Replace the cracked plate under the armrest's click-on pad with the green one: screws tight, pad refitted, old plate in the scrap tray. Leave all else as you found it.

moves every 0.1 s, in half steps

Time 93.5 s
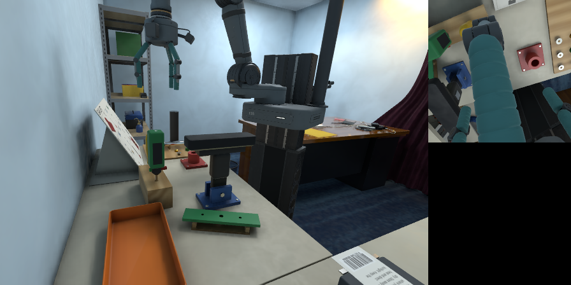C516 R456507429500600500425500566128e509425456

hold
B502505502
B507516508
B514530516
B520541522
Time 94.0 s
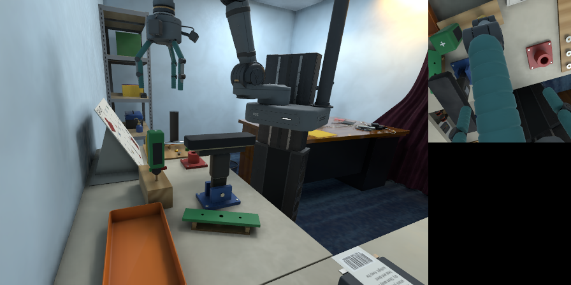C516 R462507417500600499423500564128e513425448

B523546524
B522543523
B519534518
B512521511
hold
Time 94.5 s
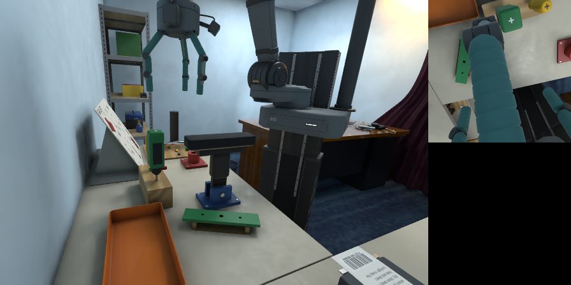C516 R476507388499600501419499558128e525425421

hold
hold
hold
hold
hold
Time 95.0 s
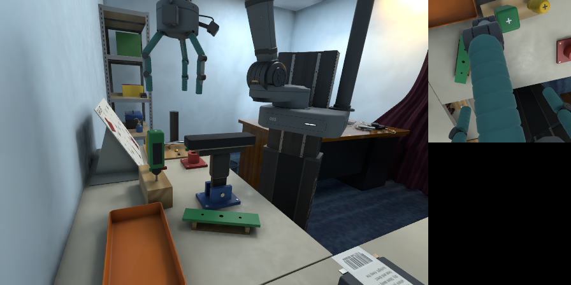C516 R475507390500600500419500559128e525425422

hold
hold
hold
R526518510500516500476
R555538524500532500500
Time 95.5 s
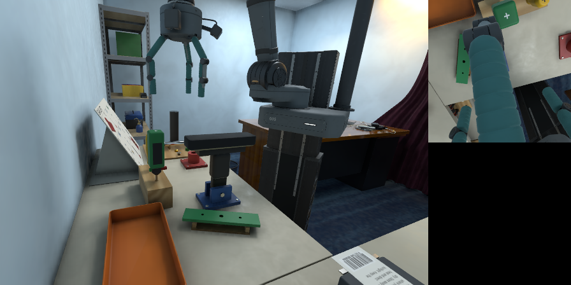C516 R479510392500600500424500565125e527424423

R574546531500538500500
R579550533500538500500
R577556533501538498500
R572560530501538498500
R553556523503532499500
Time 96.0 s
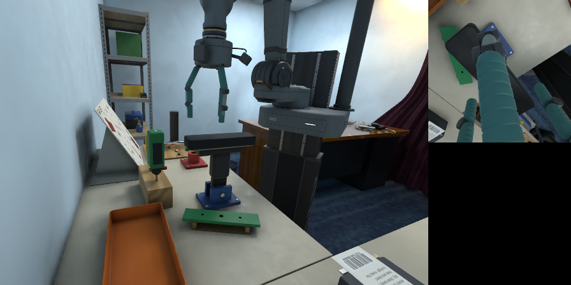C516 R497524400499600499450500586104e542421427

R532546512503526499500
R513526505501514498500
hold
hold
R500500500500500500500
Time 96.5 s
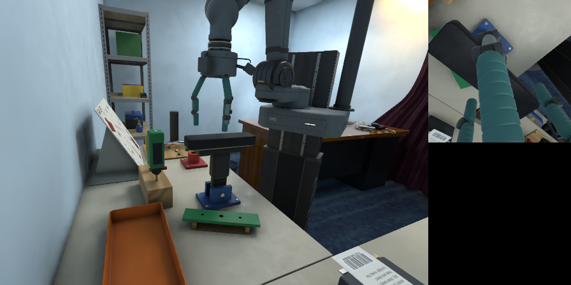C516 R501530402500600500460500592104e543422426

hold
R500500500
R502502501
R511518494
R518534488500500500489
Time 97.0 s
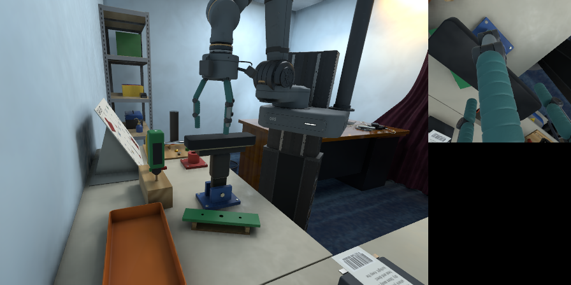C516 R502532401500600500460500592104e543422425

R513546490
R506548496
R500530500500500500500
hold
hold
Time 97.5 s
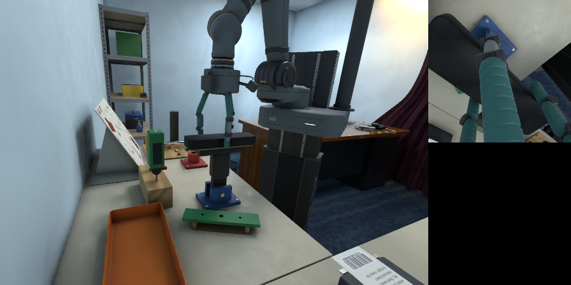C516 R504541400500600500461500592093e538423420

R502498501500500500460
R500500500500500500460
R500500500500500500460
R500500500500500500460
R500500500500500500460
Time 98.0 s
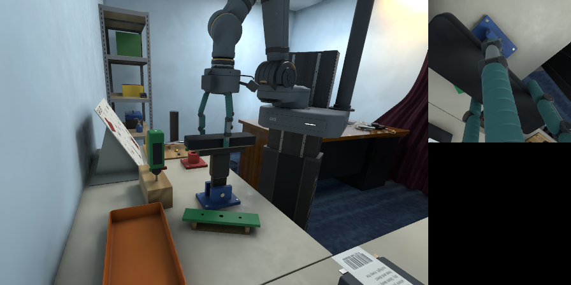C516 R504541400500600500460500592083e538423421

R499500502500500500490
R499500502500500500490
R500500500500500500490
hold
hold
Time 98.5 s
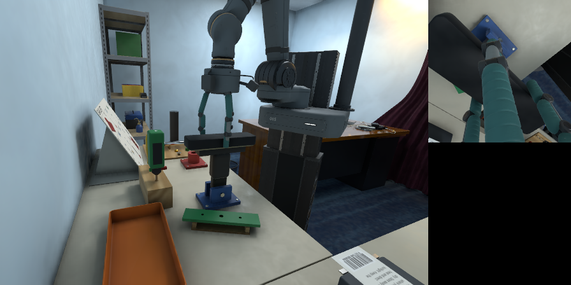C516 R504541400500600500460500592082e538423421

hold
hold
R499490502
R499482502
R500472500
R500468500
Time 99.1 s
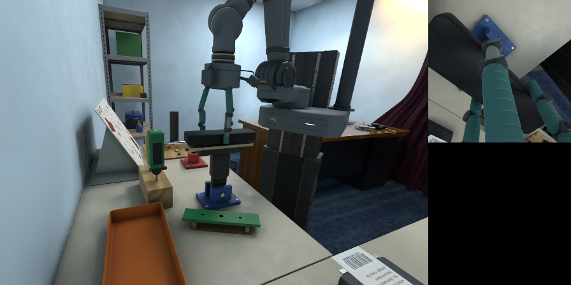C516 R504537400500600500460500592081e540422422

R500476500
R498478499
R500486500
hold
hold
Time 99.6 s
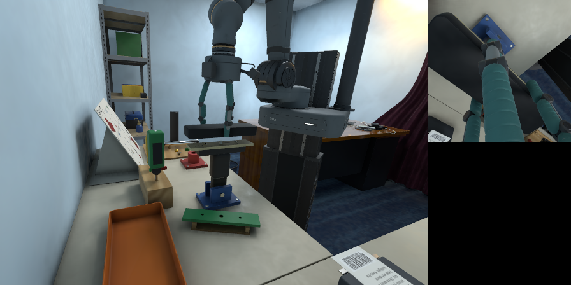C516 R504533400500600500460500592081e543422424

hold
hold
R497486512
R491476529
R481488555
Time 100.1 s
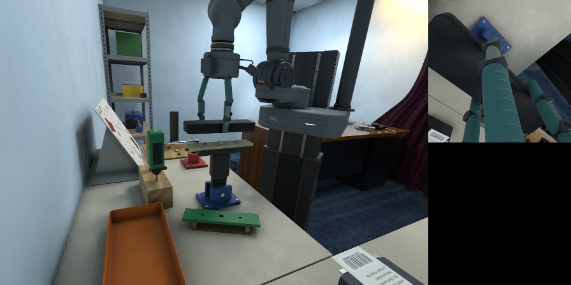C516 R503530404500600500460500592081e544421427

R474508576
R470526587
R470536587
R477544570
R481550555e449506493
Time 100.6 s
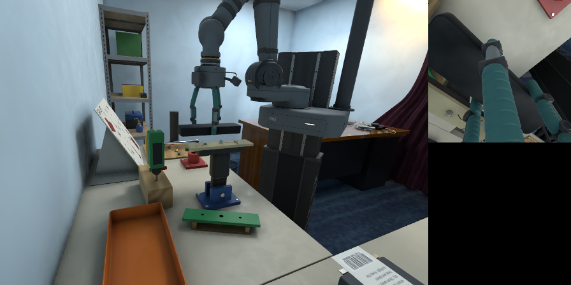C516 R495538424501600500460500592081e535422434

R484556545e442512479
R488572541e424524485
R488588536e408538498
R488596530e407554506
R492598520e416568510
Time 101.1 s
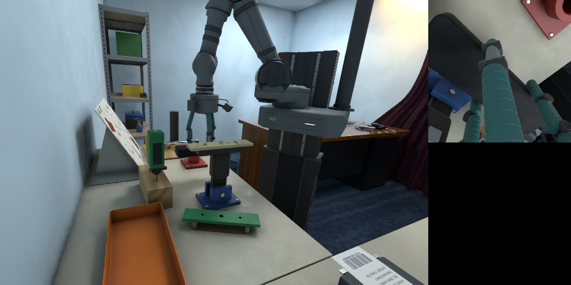C516 R491563436501600500461500592081e512431433

R497598512e429580511
R497596507e447584509
R497588503
R497572501
R500546500
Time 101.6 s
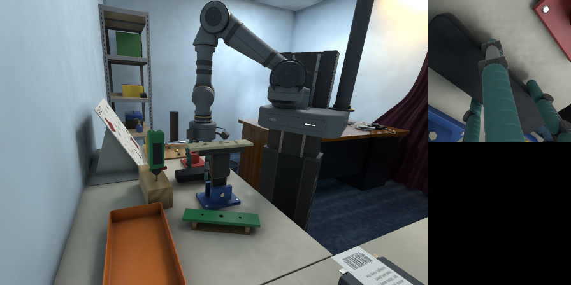C516 R491587438501600500461500592081e499453436

R500524500499500502523
R500508500
hold
R501502498
hold
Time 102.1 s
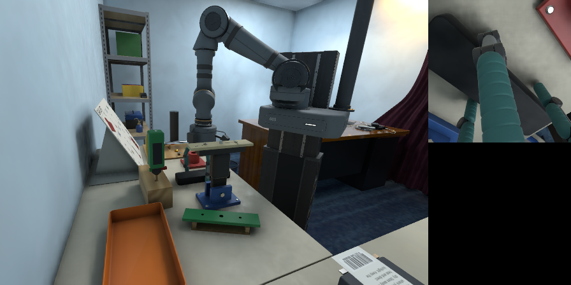C516 R491589438500600500461500592105e499456436

hold
hold
hold
R500470500
R500442500500498500482
R498430499500486500500
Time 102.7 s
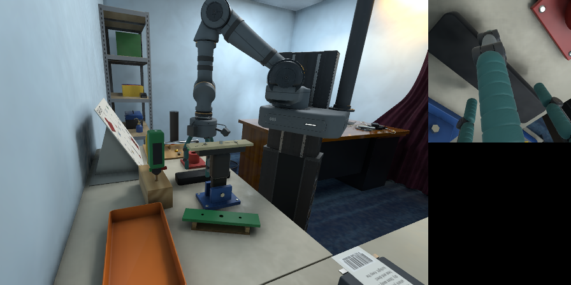C516 R491580437499600500459500591102e500449436

R499430497501474498500
R499432497501468498500e513432499
R499434497500468500500e535442499
R498434493498466499500e559450491
R496428488499464497500e573458484
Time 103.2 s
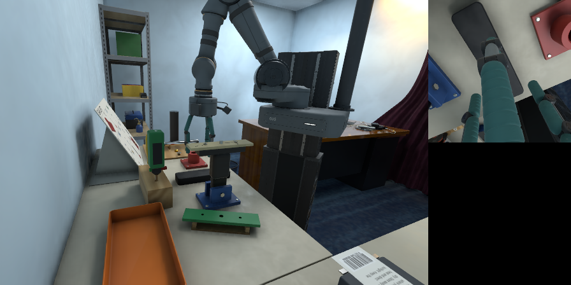C516 R490561436500600500433500574086e508432434

R491424484498464499500e576464481
R488426482500464500500e570472480
R483428478500464500500e557478482
R480430475501462498500
R476434469499462497500
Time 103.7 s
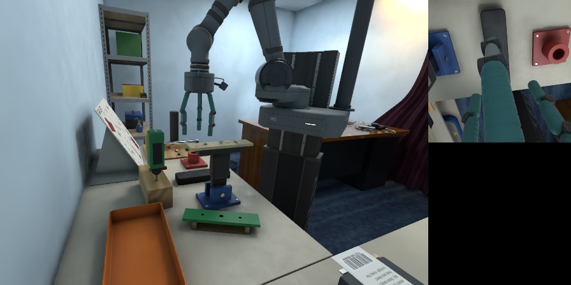C516 R486541430500600501412499547086e526424430

R472440463498464499500
R466446456500464500500
R462452450500464500500
R459462445498462499500
R456472442498462499500
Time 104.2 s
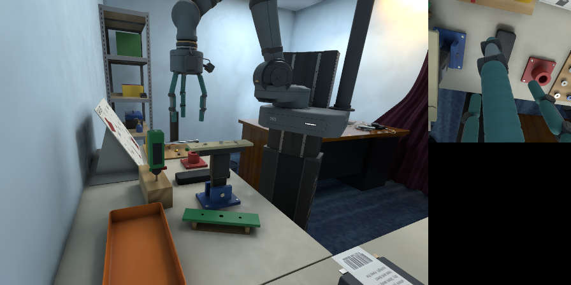C516 R476528417500600500401500514086e527424427

R455476439500464500500
R453480439500464500500
R453484439498464499500
R453488440497464501500
R453494440497464501500
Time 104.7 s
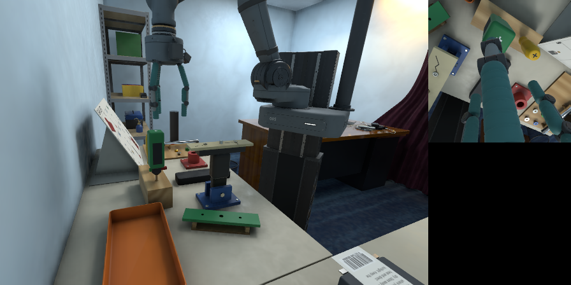C516 R463523401501600501402501479086e517428420

R455502439499464502500
R464516454499468502500
R480530475497474501500
R491528490497482501500
hold
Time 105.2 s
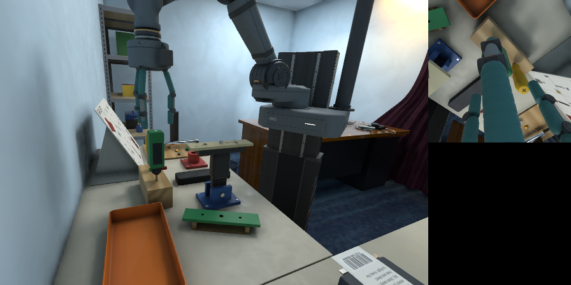C516 R457528392501600501410501456086e508434414

hold
hold
hold
R501524503500498500500
R501548503500496500500
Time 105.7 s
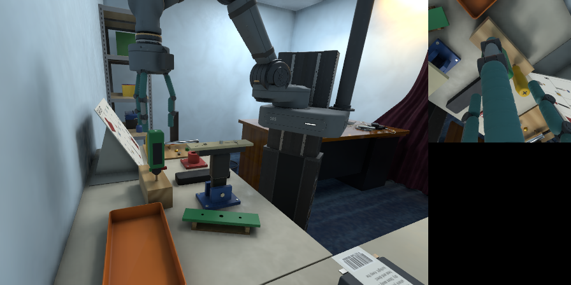C516 R457532392500600500411500455086e507434414

R499564502
R499572502
R500574500
R500574500
R500574500
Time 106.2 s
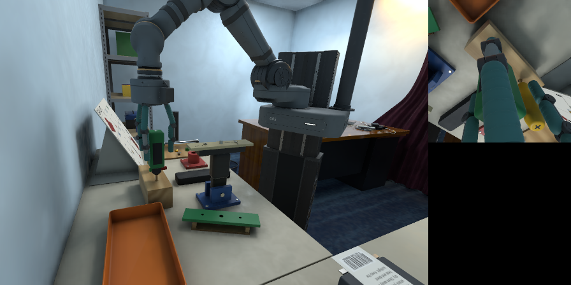C516 R457552392500600500411501455086e501441411

R500570500499500502493
R500556500
R500540500
R500520500
R500506500
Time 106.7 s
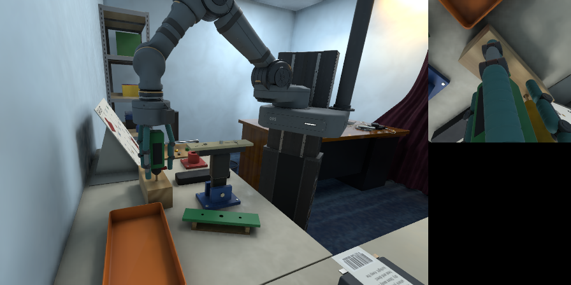C516 R457563392500600500411500455079e496447409

hold
R500500500500500500477
hold
hold
hold
hold
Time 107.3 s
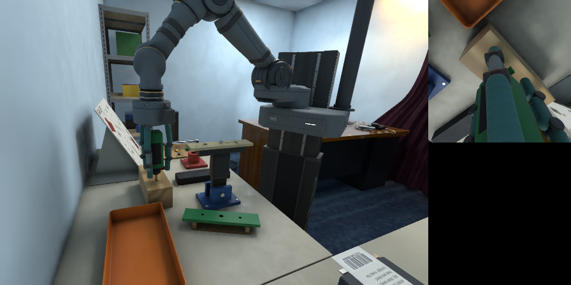C516 R457563392500600500411500455056e496447408

hold
hold
hold
R502500501500502500500
R502500501501502498460
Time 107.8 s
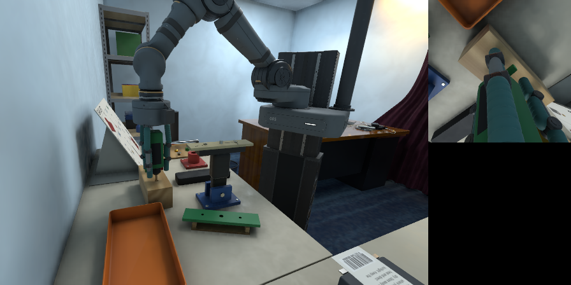C516 R457563392500600500411500455056e496447409

R502498501501502498460
R500500500500502500460
R500500500500500500460
R500500500500500500490
R498500499500500500490
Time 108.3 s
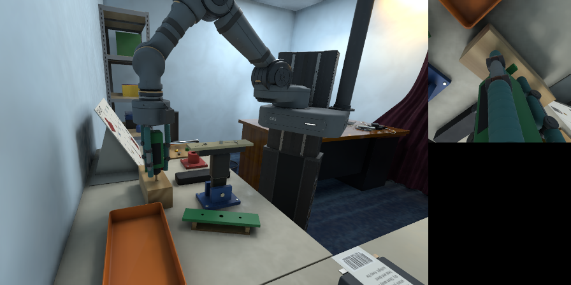C516 R457563392501600500410501456049e495447408

R500500500500500500490
hold
hold
hold
R500472500
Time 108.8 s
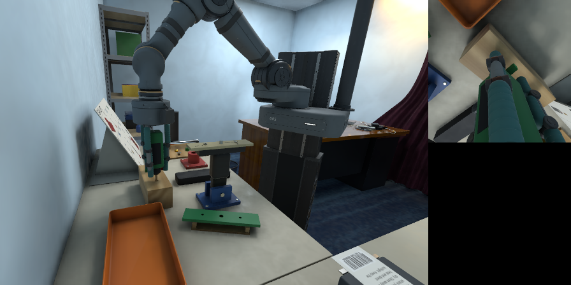C516 R457563392501600500410501456048e495447408

R500442500
R500416500
R500406500
R500414500
R500434500
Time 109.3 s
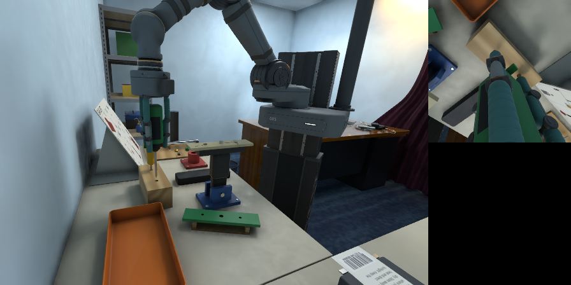C516 R457543392500600500410500456048e503438413

R500464500
R500488500
hold
hold
R504464501
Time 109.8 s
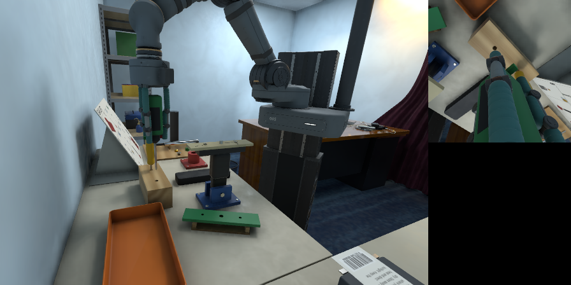C516 R457538392501600501410501456048e505436413

R509430499
R522410498
R537408499500500500500
R555414498e565468510
R574428497e574470508
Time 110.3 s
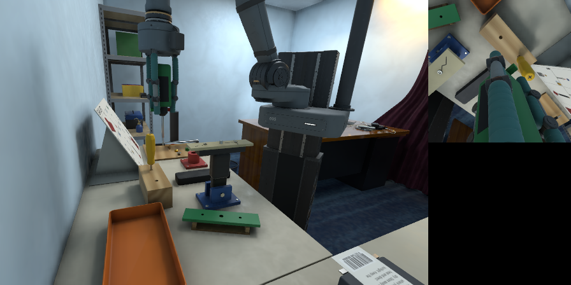C516 R465516392500600500410500456048e517428417

R589444497
R596460497
R593472498
R584484499
R559502497
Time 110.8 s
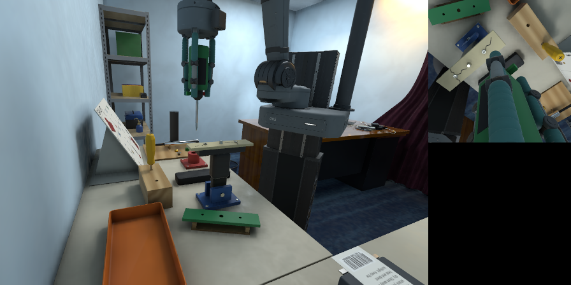C516 R489506392499600500410499456048e540422422

R530516499
R509516499
hold
R502498501
hold
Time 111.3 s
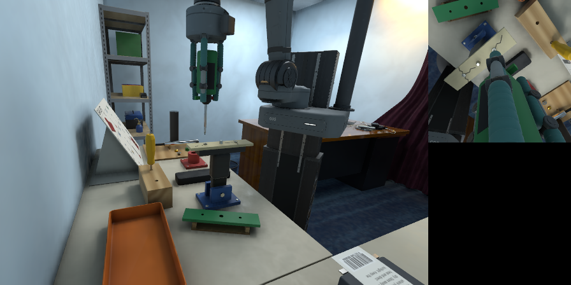C516 R493509391500600500410501456048e542422422

R502498501
hold
R502506501
R504520501497498501500
R502528501
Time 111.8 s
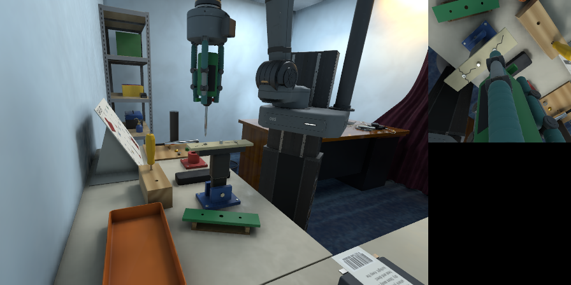C516 R493511391500600500410500455048e542422422

R501524503500500500500
R502520501
R500516500
R500514500
R500514500
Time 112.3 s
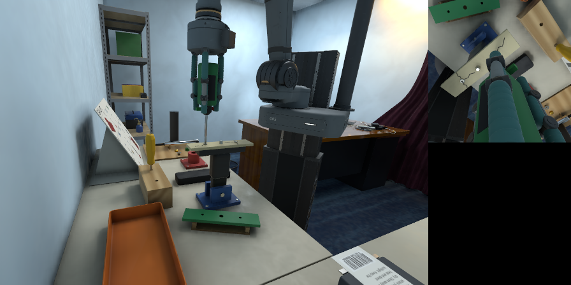C516 R493516392500600500410500455048e541422421

R500518500
hold
hold
hold
hold
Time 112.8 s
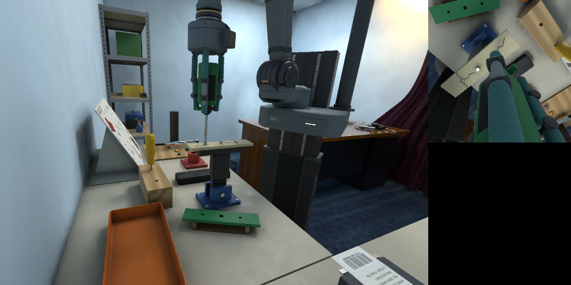C516 R494516392500600499410500456048e541422421

hold
hold
hold
hold
R499520497
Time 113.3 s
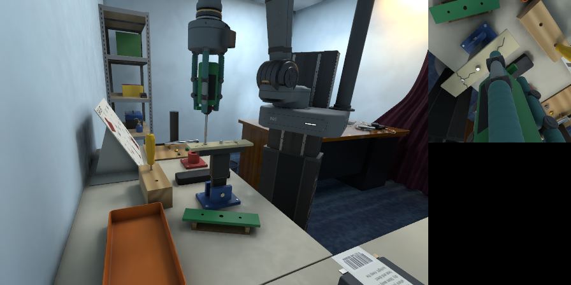C516 R494516392500600499410499456048e541422421

R499520497
hold
hold
R500520500
hold
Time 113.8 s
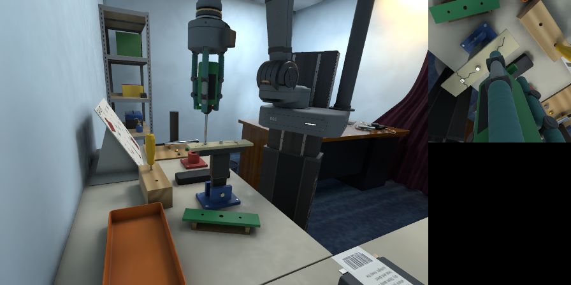C516 R494515392500600500410500456048e541422421

hold
hold
hold
R499522497
hold
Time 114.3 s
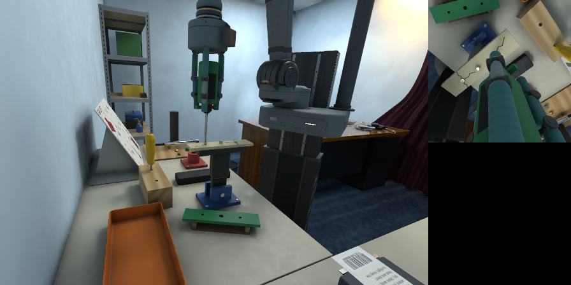C516 R494515392500600499410499456048e541422421

hold
hold
hold
hold
hold
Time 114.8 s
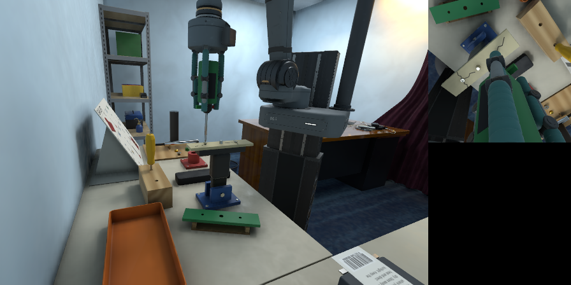C516 R494515392500600499410499456048e541422421

hold
hold
hold
hold
R500504500
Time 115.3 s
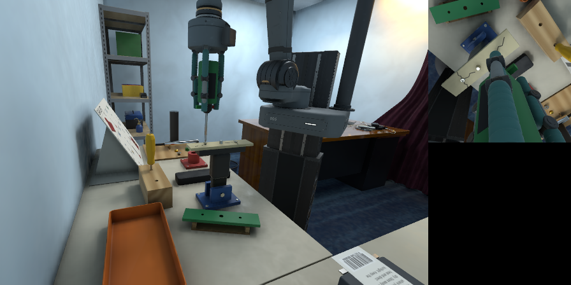C516 R494515392500600499410499456048e541422421

R502484501
R513470505
R533464513
R558470523
R574478529
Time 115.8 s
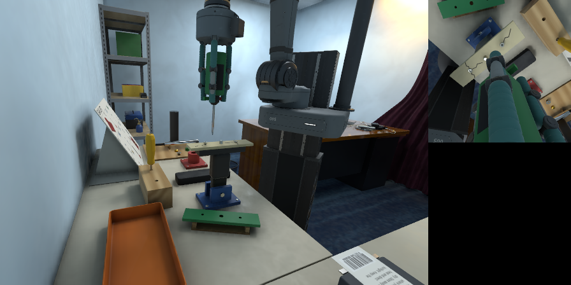C516 R500509394500600499411499455048e550421426

R577486533
R572492530e569508527
R550504522e552506503
R526514510e532502485
R510512502e513498484
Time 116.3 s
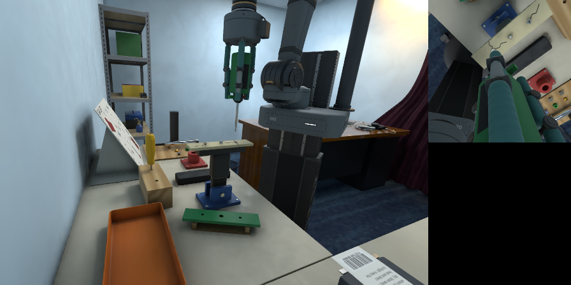C516 R516508401500600499410499455048e566423431

R502502501
hold
hold
R501514503
R501528503
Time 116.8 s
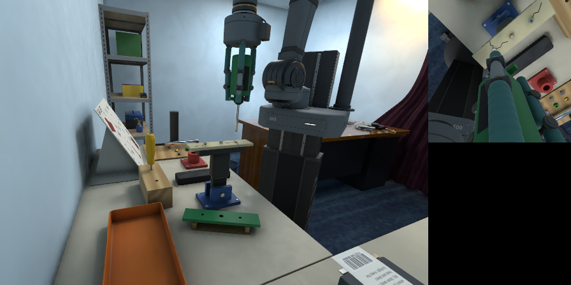C516 R516510401500600500411500455048e566423430

R501528503
R502522501
R500518500
R500516500
R500514500
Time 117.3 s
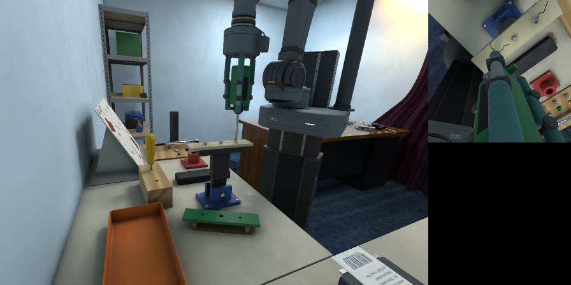C516 R516516402500600500410500456048e565422429

R500520500e500500489
hold
hold
hold
hold
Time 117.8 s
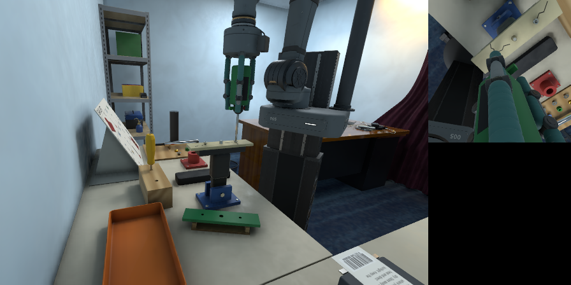C516 R516516402500600500410500456048e565422428

hold
hold
Re501498487
hold
hold
